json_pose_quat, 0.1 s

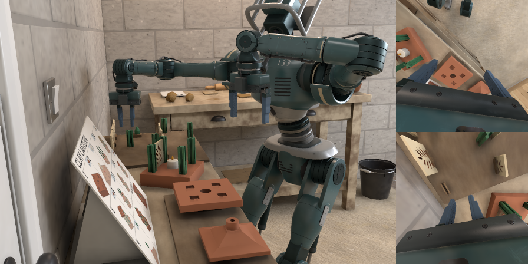R 506 -364 159, 1 0 -100, -75 66 -1, 31. L 404 159 246, 0 0 -100, 0 100 0, 110. Base. Camera 1225 907 479, -62 -74 -24, -76 65 -3
{"right": {"position": [0.506, -0.364, 0.159], "rotation": [0.004, -0.413, 0.911, -0.003], "gripper": 0.031}, "left": {"position": [0.404, 0.159, 0.246], "rotation": [0.000, 0.000, 1.000, 0.000], "gripper": 0.110}, "base": [0.000, 0.000, 0.000]}

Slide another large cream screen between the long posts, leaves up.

{"right": {"position": [0.503, -0.419, 0.158], "rotation": [0.003, -0.444, 0.896, -0.005]}}
